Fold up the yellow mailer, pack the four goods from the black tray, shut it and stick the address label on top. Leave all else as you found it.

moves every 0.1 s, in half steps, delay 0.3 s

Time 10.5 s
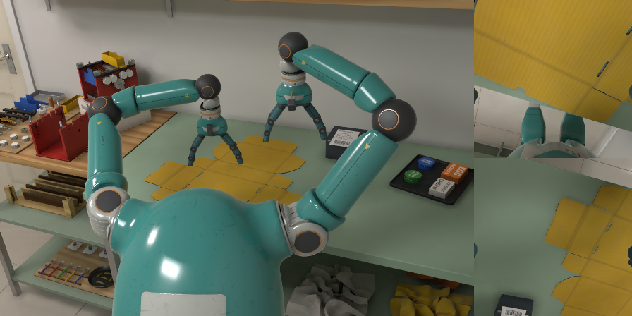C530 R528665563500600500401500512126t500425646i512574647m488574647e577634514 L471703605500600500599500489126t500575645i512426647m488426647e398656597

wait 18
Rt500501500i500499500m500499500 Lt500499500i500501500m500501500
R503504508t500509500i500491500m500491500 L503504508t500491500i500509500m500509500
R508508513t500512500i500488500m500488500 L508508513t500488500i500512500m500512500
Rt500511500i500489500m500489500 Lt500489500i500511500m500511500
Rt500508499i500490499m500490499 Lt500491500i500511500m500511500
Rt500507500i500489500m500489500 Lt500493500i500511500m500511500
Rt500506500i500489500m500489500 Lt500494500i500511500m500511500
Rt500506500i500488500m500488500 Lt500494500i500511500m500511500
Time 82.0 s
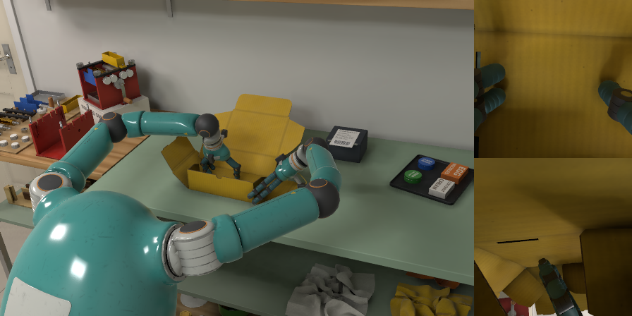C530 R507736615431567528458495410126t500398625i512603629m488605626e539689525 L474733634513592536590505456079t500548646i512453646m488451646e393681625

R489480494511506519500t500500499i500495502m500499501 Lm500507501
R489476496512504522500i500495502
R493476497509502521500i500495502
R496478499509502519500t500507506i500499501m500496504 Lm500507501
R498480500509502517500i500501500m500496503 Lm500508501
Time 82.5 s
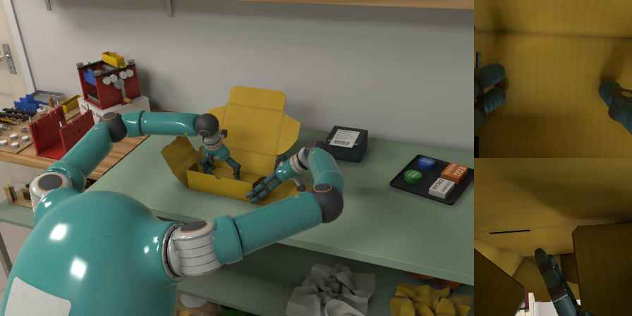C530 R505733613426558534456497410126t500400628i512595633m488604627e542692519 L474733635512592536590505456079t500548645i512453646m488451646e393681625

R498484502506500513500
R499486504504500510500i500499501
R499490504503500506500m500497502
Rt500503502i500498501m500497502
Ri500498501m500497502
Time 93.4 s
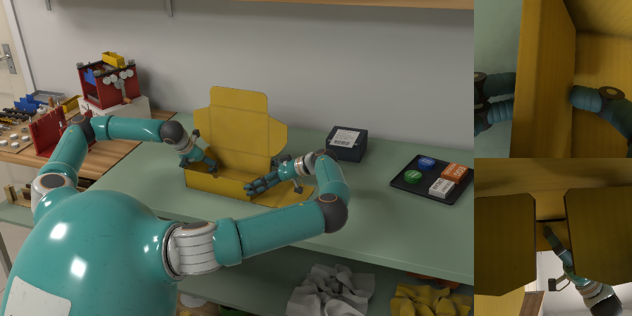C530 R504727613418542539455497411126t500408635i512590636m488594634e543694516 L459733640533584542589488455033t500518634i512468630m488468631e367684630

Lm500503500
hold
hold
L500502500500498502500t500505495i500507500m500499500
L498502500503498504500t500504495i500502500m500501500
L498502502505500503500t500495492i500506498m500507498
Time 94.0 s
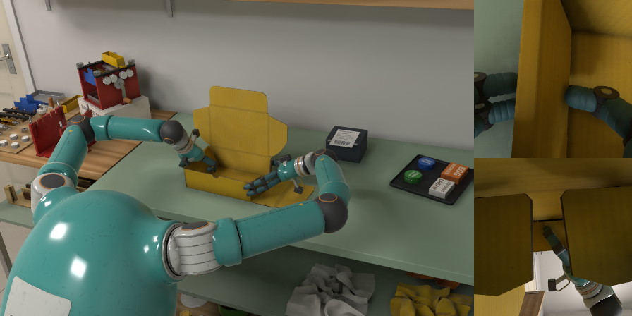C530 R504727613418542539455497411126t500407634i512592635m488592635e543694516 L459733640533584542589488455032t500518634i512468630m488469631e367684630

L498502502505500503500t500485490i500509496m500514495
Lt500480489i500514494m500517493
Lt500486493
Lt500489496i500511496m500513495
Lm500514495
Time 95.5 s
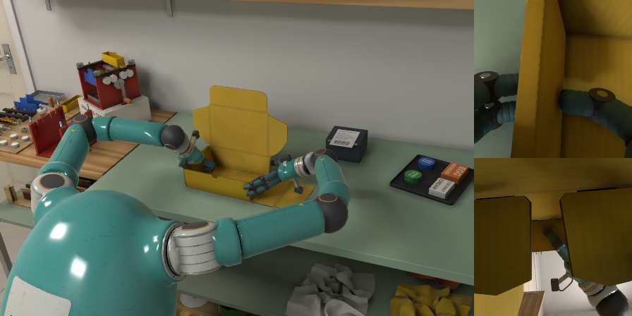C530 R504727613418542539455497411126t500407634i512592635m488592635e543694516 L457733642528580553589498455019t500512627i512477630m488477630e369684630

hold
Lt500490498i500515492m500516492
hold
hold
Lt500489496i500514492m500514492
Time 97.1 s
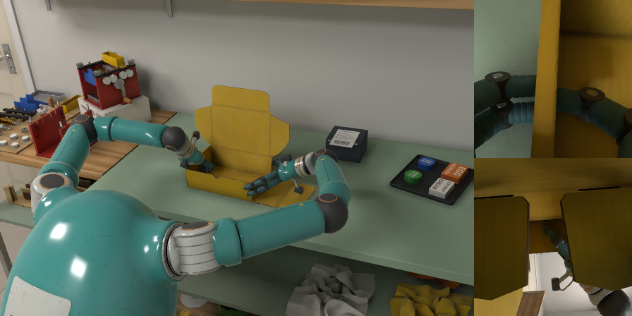C530 R504727613418542540455497411126t500406633i512592635m488592635e543694516 L457734642526580553589501455004t500506629i512485627m488485628e370684630

Rt500504503m500499501 L500522500502498500500m500508496
L500528500t500496498i500507496
L500532500t500493494i500505500m500505500
L500534500i500504500
Rm500499501 L500536500
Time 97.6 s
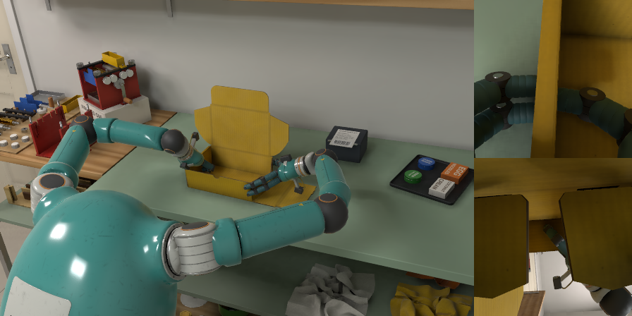C530 R504727612418542540455497411126t500407634i512592635m488592635e543694516 L457734642528578556589500455005t500507629i512485627m488485627e369685630

L498534502t500494496
Rm500501500
Rm500501499
hold
Rt500502501
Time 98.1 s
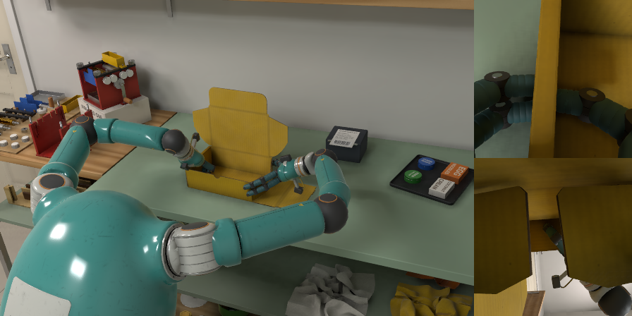C530 R504727612418542540455497411126t500408634i512592635m488591636e543694516 L457735642527579555590500455005t500506628i512484628m488484629e370685630

hold
Rt500497498i500504498m500504498 Lt500496497i500503499m500504499
Rt500490491i500511494m500511494 Lt500499499i500501500m500502500
Rt500488489i500510494 Lt500501500i500499500m500499500
Rt500491492 Lt500502500i500498500m500498500
Rt500497497 Lt500503500i500497500m500497500
Lt500504500i500496500m500496500
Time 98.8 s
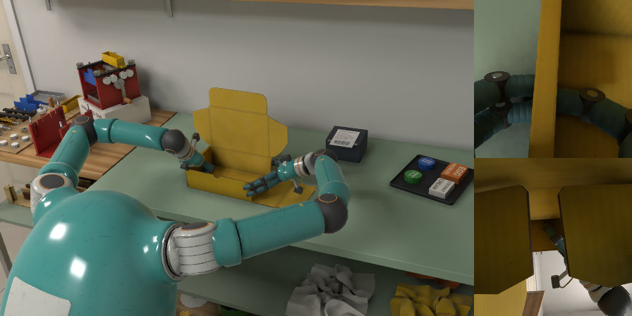C530 R504727612418542539455497411126t500403630i512599631m488599631e543694516 L457735642528579554589500455006t500507628i512484629m488484629e369685630

Lt500518502i500487501m500487501
Lt500522503i500485506m500485505
Lt500519502i500489503m500489502
Li500496500m500497500
Lt500505500m500500498
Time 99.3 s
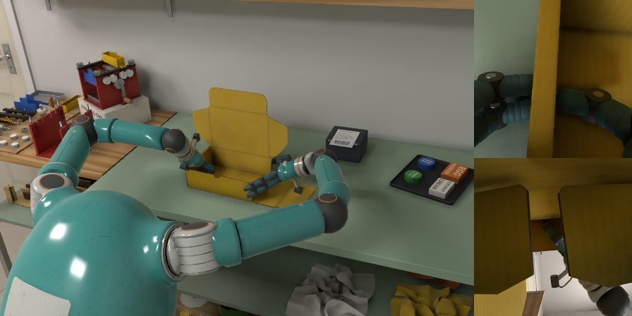C530 R504727612418542539455497411126t500399626i512602629m488603629e543694516 L457735642527580553589499455024t500517629i512476629m488475630e370685630

hold
Lt500501499
hold
R504500501
R517496493
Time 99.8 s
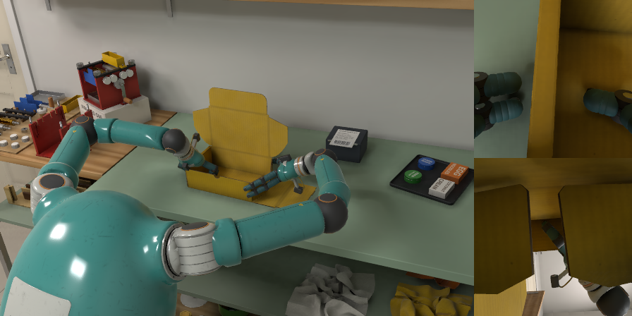C530 R504727612418542539455497411126t500399626i512602629m488603629e543694516 L457735642527580553589499455046t500533630i512469631m488469631e370685630

R532490487497500496500 L497524505
R542490481494500487500 L496506503502500502500
R544490481490498475500 L496484503495500505500
R542492481487498470500 L498456500488500504500
R538492482487500468500 L497438496480500503500
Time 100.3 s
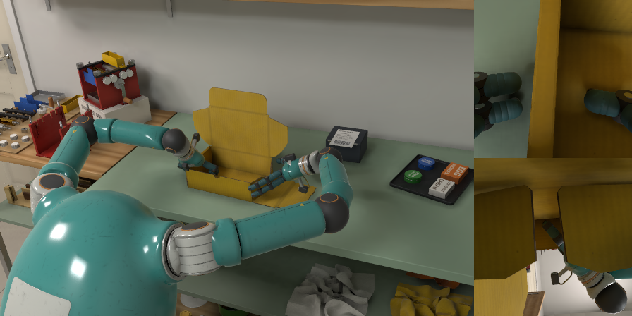C530 R510725609420546539455497411126t500399626i512602629m488603629e544692514 L457735641526582552589500455046t500532630i512469631m488469631e370685630

R535494480487502468500 L497438494472500502500
R532496485487500472500 L499444494466502501500
R519498491493500483500 L501448492464502500500e501478496
L504454487463504498500e501480496
R502502500500500498500 L513466478465504495500e510494498
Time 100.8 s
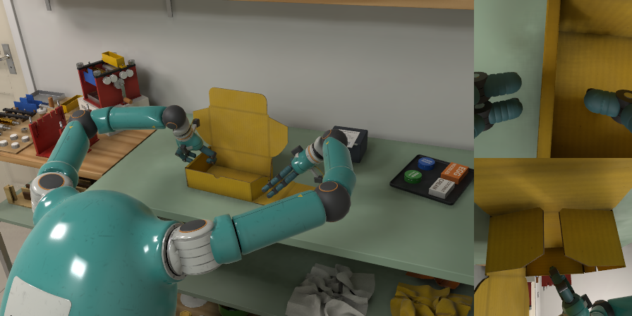C530 R520724604436570532455499411126t500399626i512602629m488603629e543682513 L456722640523592533589493455046t500532630i512469631m488469631e369678629

R500500500 L522478470465506493500e514504500
L526488470467506493500e520510501
L524492472470506492500
L515494481483504495500
L505498493494500499500
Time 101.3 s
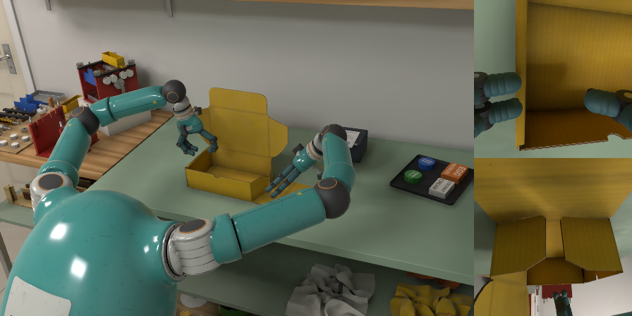C530 R521724604439573531455500411126t500399626i512602629m488603629e543682513 L461713633528596500587474457046t500532630i512469631m488469631e372677629

hold
hold
L500502500
hold
R498500498
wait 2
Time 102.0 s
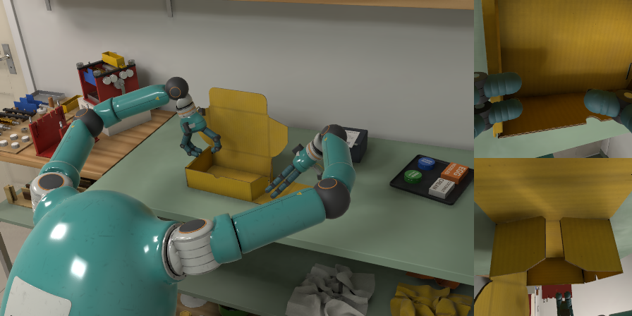C530 R521724604439573531455500411126t500399626i512602629m488603629e543681513 L463712631530595492586469458046t500532630i512469631m488469631e374678629

hold
Rt500500501i500499501m500498501
Rt500506506i500492506m500492506
Rt500516514i500482513m500482513
Rt500523517i500475515m500476515
Rt500521514i500478512m500478512
Ri500486507m500486507
hold
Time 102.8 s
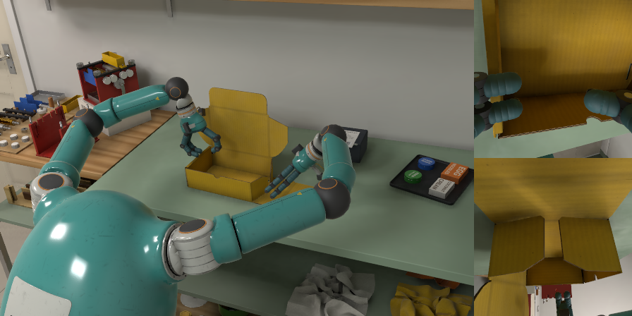C530 R521724604439573531455500411126t500407634i512592637m488592637e543681512 L463713631530595492586469458046t500532630i512469631m488469631e374678629

hold
Ri500499501
R496502501t500509500i500490500m500490500 L500506502500502500500
R490506504t500512500i500487500m500487500 L499516508500504500500
R489510506t500512500i500488500m500488500 L500526510500504500500
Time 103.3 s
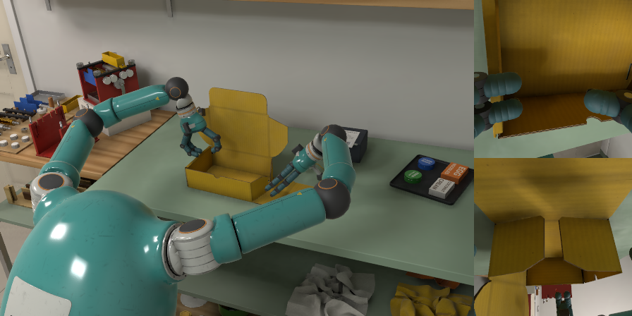C530 R521724604439573531455500411126t500425645i512574646m488574646e543681512 L463713631530595492586469458046t500532630i512469631m488469631e374678629

R487512508t500509500i500489500m500489500 L500528510
R487510508500502500500t500507500i500488500m500488500 L501526506500502498500
R487510508t500506500i500488500m500488500 L500526502
R487512508t500506500i500488500m500488500 L500528502
R489514510498502500500t500507499i500488495m500488495 Lm500497503
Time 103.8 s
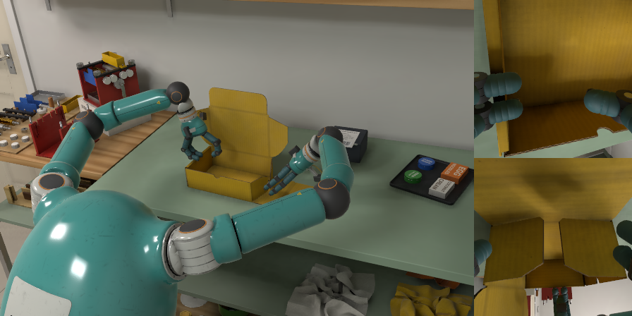C530 R518726605439573531454500411099t500440646i512556647m488556647e543682513 L462717633531595492584469456045t500532630i512469630m488470629e373681629

R491512509t500507500i500488491m500488491 Li500497502m500495504
R489512510t500508500i500487485m500487485 Lm500494505
R491510507t500509497i500492490m500492490 L502524500498500498500i500496503m500494506
Rt500510493i500496493m500496493 Lm500493506
Rt500509490i500498497m500498497 Li500495503m500492506
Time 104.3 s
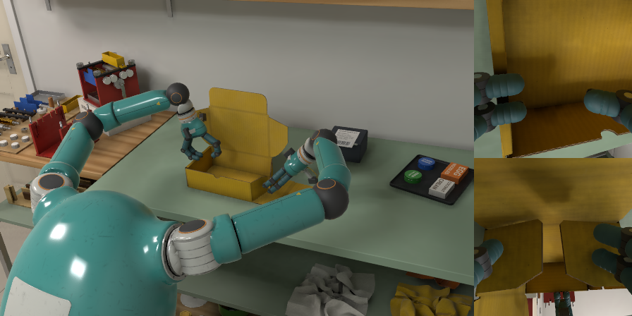C530 R515729607439573532453500412070t500450646i512536638m488536638e543683515 L462718633530595493584470456044t500532629i512471629m488472627e373681629

Rt500510487 Li500495503m500492506
Rt500509494i500498499m500498499 Lm500492506
Rt500510500i500493497m500493497 Li500495503m500491506
Rt500498502i500500499m500500499 Lm500491506
Rt500500496i500501500m500501500 Lm500490506
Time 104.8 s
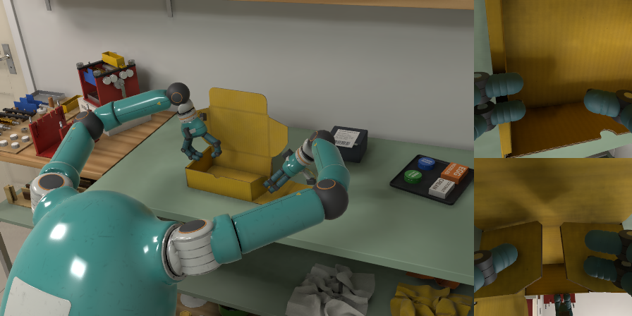C530 R514729607439573532453500412048t500466633i512531631m488531631e543683515 L462718633529595493585471455045t500532629i512470630m488471629e374681629

Rt500497496 Li500495502m500490506
Rt500500496i500502501m500502501
Li500495502m500489506
R503502504
R503502506 Li500494502m500488507
L500528502
